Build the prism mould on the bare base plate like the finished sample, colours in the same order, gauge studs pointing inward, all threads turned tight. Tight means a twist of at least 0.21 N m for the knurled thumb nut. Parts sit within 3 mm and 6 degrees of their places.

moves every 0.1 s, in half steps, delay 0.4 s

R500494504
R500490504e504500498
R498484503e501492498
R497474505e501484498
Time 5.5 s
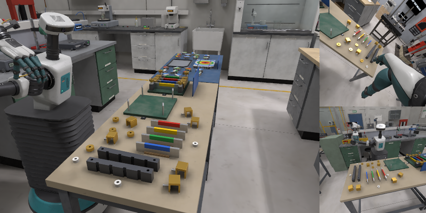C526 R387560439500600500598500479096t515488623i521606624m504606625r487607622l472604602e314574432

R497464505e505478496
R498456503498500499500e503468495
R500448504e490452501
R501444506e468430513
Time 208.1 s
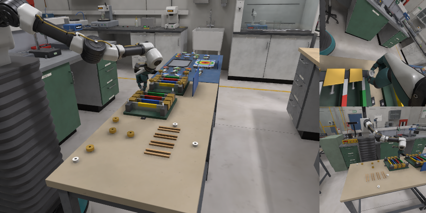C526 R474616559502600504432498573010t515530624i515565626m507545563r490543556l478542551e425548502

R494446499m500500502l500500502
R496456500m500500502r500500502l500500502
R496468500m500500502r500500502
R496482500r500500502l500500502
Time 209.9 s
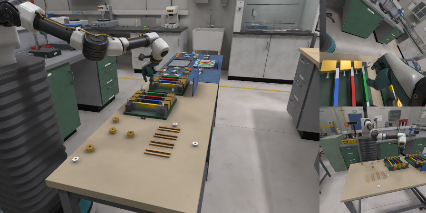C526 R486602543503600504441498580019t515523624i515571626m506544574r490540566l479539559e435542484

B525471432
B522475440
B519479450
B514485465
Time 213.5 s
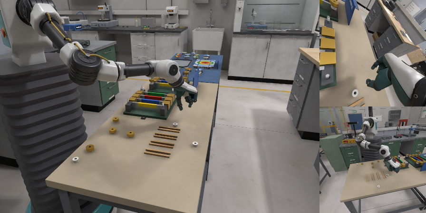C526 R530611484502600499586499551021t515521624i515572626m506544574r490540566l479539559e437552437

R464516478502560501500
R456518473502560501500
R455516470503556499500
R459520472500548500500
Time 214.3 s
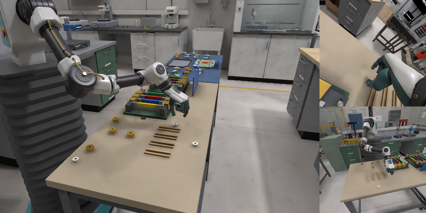C526 R522619479500600500596500471021t515521624i515572626m506544574r490540566l479539559e428566444

hold
hold
hold
hold
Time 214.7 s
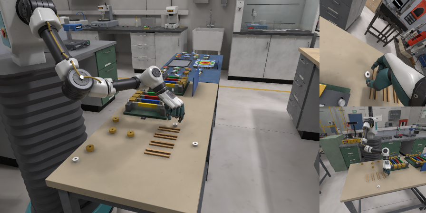C526 R517623476500600500589500455021t515521624i515572626m506544574r490540566l479539559e425569445

R501498503
hold
R501498503
hold
R499496502500502500500
hold
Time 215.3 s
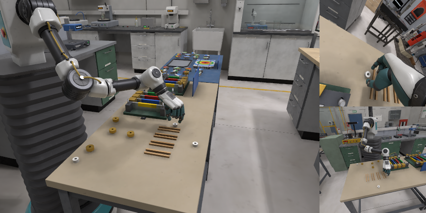C526 R517624476500600500589500455021t515521624i515572626m506544574r490540566l479539559e425569445

R497498501
R498504499
R498510499
R500518500
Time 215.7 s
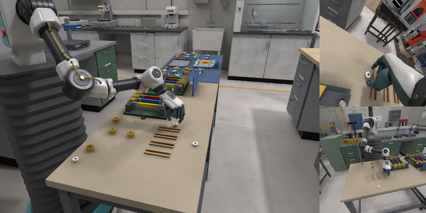C526 R518624476500600500589500454021t515521624i515572626m506544574r490540566l479539559e425569446

R499522502
R499518502
R499510502
R499504502
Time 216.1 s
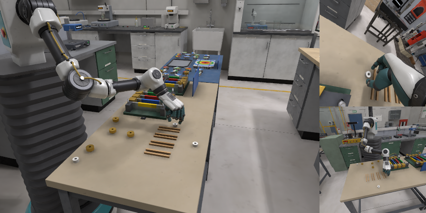C526 R518625475500600500589500454021t515521624i515572626m506544574r490540566l479539559e425570446

hold
hold
Rt500506500i500494500
hold
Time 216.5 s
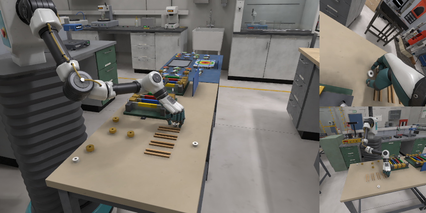C526 R518629475500600500589500454021t515521624i515571626m506544574r490540566l479539559e424572449

Rt500505500i500493500
Rt500504500i500492499
Rt500504500i501492499
Rt500504500i501493500
Rt500502499i500497499
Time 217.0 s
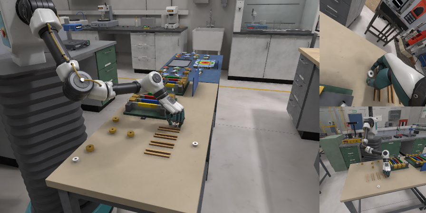C526 R518629475501600500589499454016t515526624i515569626m506544574r490540566l479539559e424572449

Rt501507498i501493498m500500498r500501499l500500499
Rt501513496i502488495m500500497r500500497l500500497
Rt501514496i502486495m500500497
Rt501514496m500500497r500500497l501501497
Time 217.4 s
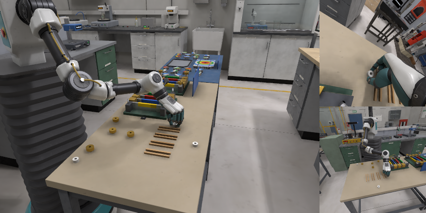C526 R518629475501600500589499454010t515529625i516563626m506544574r490540566l479539559e424572449

Rm500500497r500500497
R499492502m500500497r500500497l501501498
R499484502m500500497r500500497l500500498
R499464509t501512497i502489497m500500497r500500497l500500498
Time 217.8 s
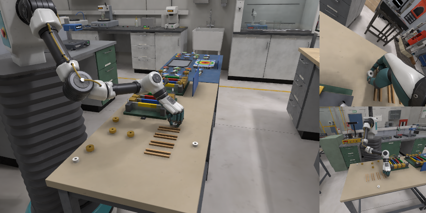C526 R518629475500600500589500454008t515530624i516561625m506544572r490540564l479539557e424572449

R498444522500498500500t501507498i501493498m500500497l500500498
R499426544500496500500t501506499i501495499m500500497r500501498l500501498
R499416566499494502500l500501499
R499418589499494502500r499502500
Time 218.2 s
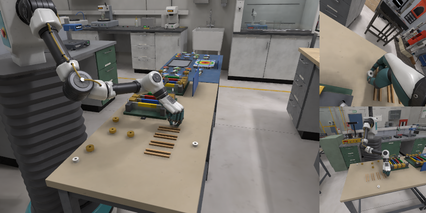C526 R518628475500600500589500454008t515530624i515561625m507544568r490540560l479540554e424571448

R498434605500494500500i501493498l500500501
R498454617500492500500t501507498m500500501
R497472626500490500500t501506498
R497484630500490500500
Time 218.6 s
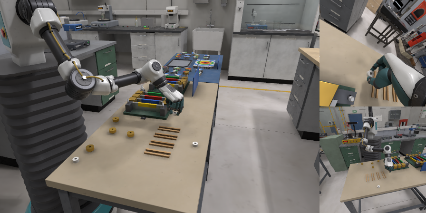C526 R518615483500600500590500456009t515530624i516562626m507545564r490541558l479541552e427570449

R498490633500490500500
R497492630500492500500
R496496627500492500500
R497500611501492498500
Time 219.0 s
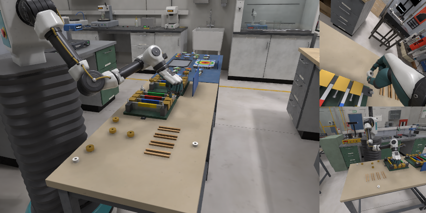C526 R518605506500600500592500461008t515530624i516562625m507544565r490542558l478541553e429577473

R497506585501492498500
R496510556
R496510528
R498506511
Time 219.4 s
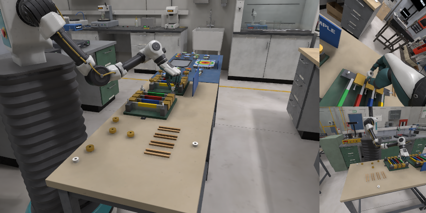C526 R518604533499600500594501467009t515530624i516562625m507544565r490542558l478541553e428577500

hold
hold
hold
hold
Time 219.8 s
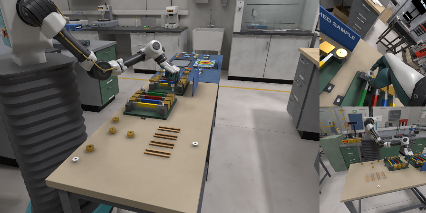C526 R518606546500600500595500470009t515530624i516562625m507544565r490542558l478541553e427574511

hold
R494496499
hold
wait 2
R498500499497500501500
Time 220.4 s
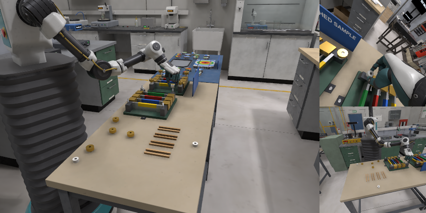C526 R518607546500600500595500470009t515530624i516562625m507544565r490542558l478541553e427574511

R498502499
R498506499497500501500
R498508499497500501500
R498508499
R498504499
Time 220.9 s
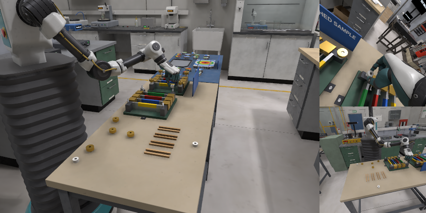C526 R517607546500600500595500470009t515530624i516562625m507544565r490542558l478541553e426574511

hold
hold
hold
R497504501
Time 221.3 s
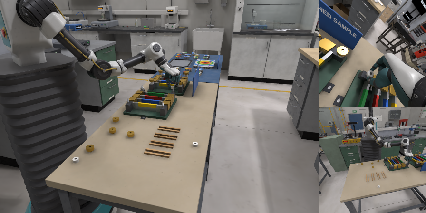C526 R518610546499600498595500470009t515530624i516562625m507544565r490542558l478541553e427574512

R496512500501500498500
R496522500502500497500
R497526498
R497520501
R497510501
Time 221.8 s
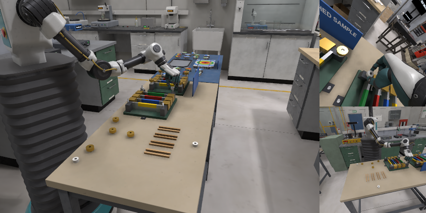C526 R518610545499600498595500470009t515530624i516562625m507544565r490542558l478541553e427574511

hold
Rt501507499
Rt502509499i501492498m500500499r500501499l500500499
Rt502510498i501490497
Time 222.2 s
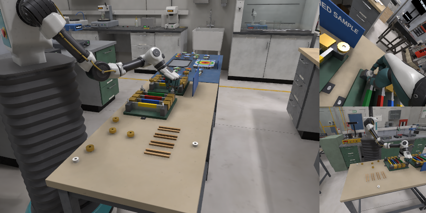C526 R518616545500600499595499470008t516530624i516562625m507544565r490542558l478541553e425575511

Rt501511497i501489497m500500498r500501498
Rt501506499i501494499m500500499r500500499
Rt500499500i501500500m500500501r500499501l500500501
Rt500497500i500502500
Rt500496500i500504500r500500501
R497494501t500494500i500507500m500500502r500500502l500500501
R497488501t500496500i500507500m500499505r500500503l501499503
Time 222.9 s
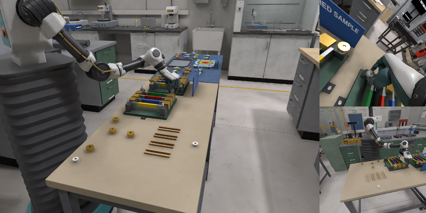C526 R518616546501600499595499470008t516530624i515562626m507544563r490543557l478541552e425575511

R497474501i499504500m500499506r500500504
R498460499t499500500m500500506l501498505
R498448499m499500504r500500502
R497444501r500500502
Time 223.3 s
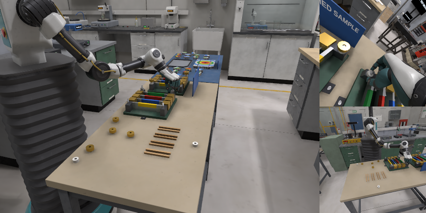C526 R518616545500600499595499470015t516525625i516566626m507544565r490542558l478541553e425575511

R497450501m500500502l500500502
R497460501r500499501
R498476499r500499501
R497486501r500499501
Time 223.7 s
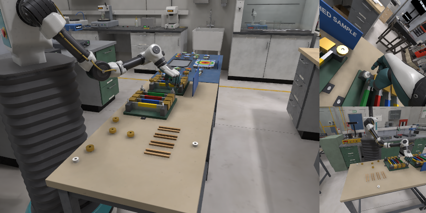C526 R518610545500600499595499470018t515523625i515570626m507544572r490542563l478539558e426575511

Rr500499501l501500500
Rr500499501
hold
R497498498t500498500i500502500
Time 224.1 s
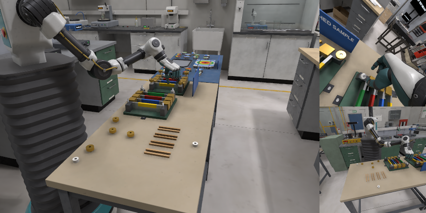C526 R518602545500600499595499470018t515523625i515570626m507543574r490541564l478539560e427574512

R500498486
R502502471500504500500
R507506443500508500500
R513510419500512500500
R517514393501514498500
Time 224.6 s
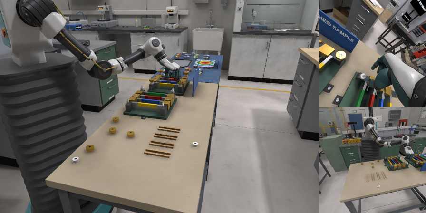C526 R518602545500600499595499470020t515523625i515571626m507544574r490540566l479539560e427574512

R517516381500516500500
R519518375500518500500
R519516375500518500500
R519516375500518500500
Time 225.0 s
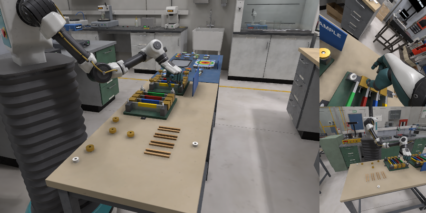C526 R520604532500600499593499464021t515522625i515572626m507544574r490540566l479539560e429575504

R520516373500518500500
R519516375500516500500
R520518373500516500500
R519516375500518500500
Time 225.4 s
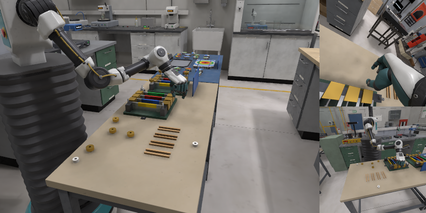C526 R524609507500600499588500453021t515522625i515572626m507544574r490540566l479539560e432576483

R520516373500518500500
R519516375500518500500
R519518375498518499500
R518518380498518499500
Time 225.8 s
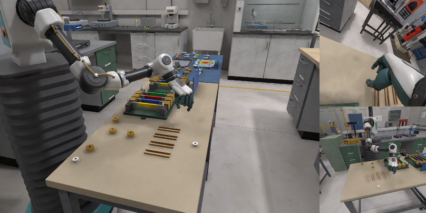C526 R529613481500600500582500443021t515522625i515572626m507544574r490540566l479539560e434571462

R517520388501516498500
R515520408501512498500
R508520434500508500500
R504516463498506499500
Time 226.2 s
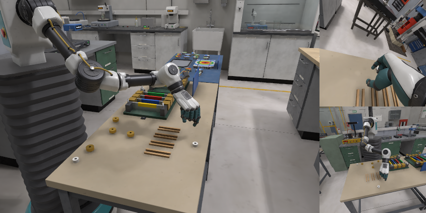C526 R533618455500600500574500433021t515522625i515572626m507544574r490540566l479539560e436562448

R501512484
R497506498
R497498501
hold
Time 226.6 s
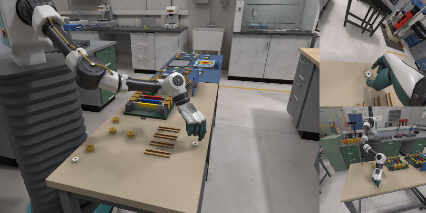C526 R536622437500600501569501427021t515522625i515572626m507544574r490540566l479539560e438558445

hold
hold
hold
R498496503
hold
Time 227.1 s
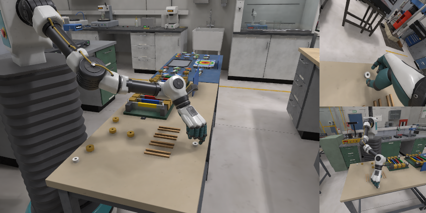C526 R536624436500600500568500427021t515522625i515572626m507544574r490540566l479539560e438559447

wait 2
R496502502
R496508502
R496516502
R499520502
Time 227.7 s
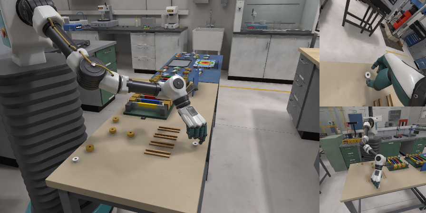C526 R536624436500600500568500427021t515522625i515572626m507544574r490540566l479539560e438559447

R499516502
R496510502
hold
hold
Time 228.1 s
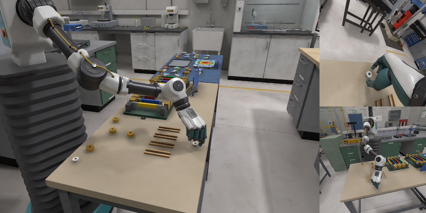C526 R536627436500600500568500427021t515522625i515572626m507544574r490540566l479539560e438560449

Rt500506500i500494500
R497498501
Rt500506500i500493500
Rt500505500i500493500
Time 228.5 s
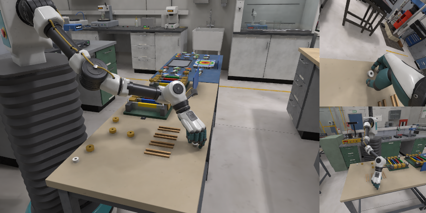C526 R536629437500600500568500427021t515522625i515572626m507544574r490540566l479539560e439561452

Rt500505500i500493500
Rt500504500i501492500
Ri501493499
Rt501505498i502491497m500500499l500500499
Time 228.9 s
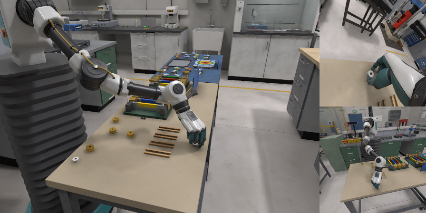C526 R536629436501600500568499427013t515528625i515567626m507544574r490540566l479539560e439561452

Rt501511496i502487495m500500497r500500497l500500497
Rt502516495i503485495l501500497
Ri502486495m500500497r500500497
Rm500500497r500500497l501501497
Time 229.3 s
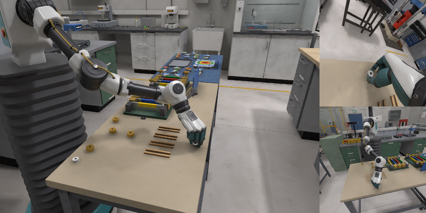C526 R536629436501600500568499427008t515530625i515563627m507544574r490540566l479539560e439561452

R496496502m500500497
R496490502t502515496m500500497r500500497l500500498
R495480504m500500497r500501497l500500498
R491466515500496500500
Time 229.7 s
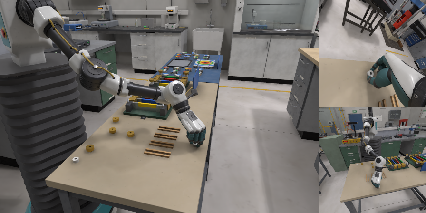C526 R536629436500600500568500427007t515531624i516561625m507544571r490540562l479539557e439562452

R481456531500492500500i502487496m500500497r500501498l500501498
R469452554500486500500
R459452573500482500500m500500497r500501498
R448454592499478502500
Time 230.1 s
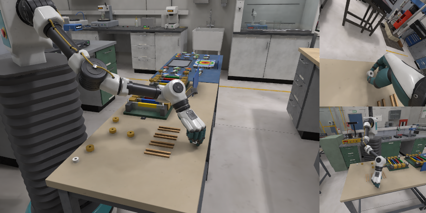C526 R536627437500600500568500427007t515531624i515561625m507544567r490540559l479540553e438561450

R444456602501476503500m500501498r499501499l500501499
R443456608502474501500
R443456608502472501500
R440458611500472500500
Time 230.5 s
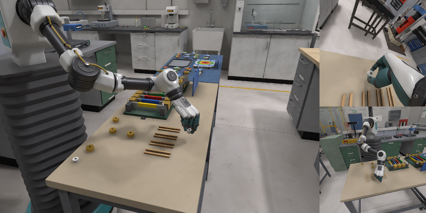C526 R529619449501600500575499434007t515531624i515561626m507544564r490541557l479541552e434557440

R441462610500472500500
R443468608502474501500
R448478599501476503500
R457490584501480503500
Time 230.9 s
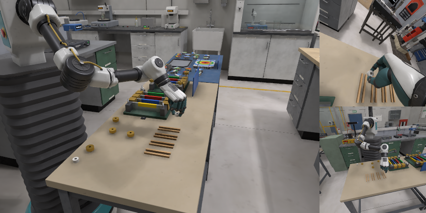C526 R518610470500600500586499449007t515531624i515561626m507545562r490542556l478542551e431555434

R469500561500486500500
R481508535500492500500t503515495r500501499
R491510515500496500500
hold
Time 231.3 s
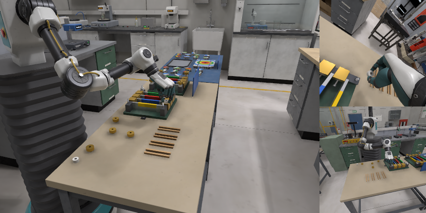C526 R507605491500600500594500465007t515531624i515561626m507545562r490542556l478542551e426566442

R499500502
hold
hold
hold
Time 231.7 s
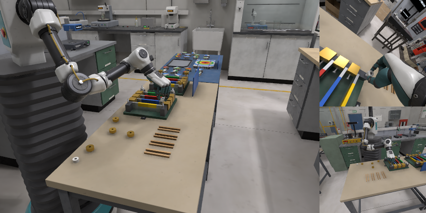C526 R504607497500600500595500470007t516532624i515562626m507545562r490543556l478542551e421574450

hold
hold
R501498503
hold
R499498502
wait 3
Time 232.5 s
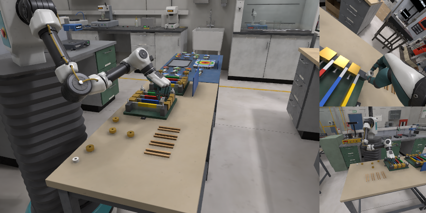C526 R504607497500600500595500470007t516532624i515562626m507545562r490543556l478542551e421574451

R499500502
R498502499499500497500
R498508499
R497510501499498497500
R497510501
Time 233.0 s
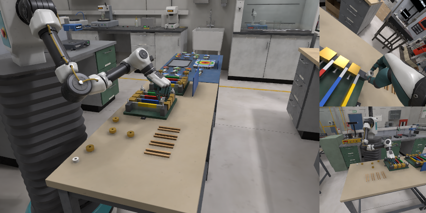C526 R504607497500600500595500470007t516532624i515562626m507545562r490543556l478542551e421574451

R497506501
hold
hold
hold
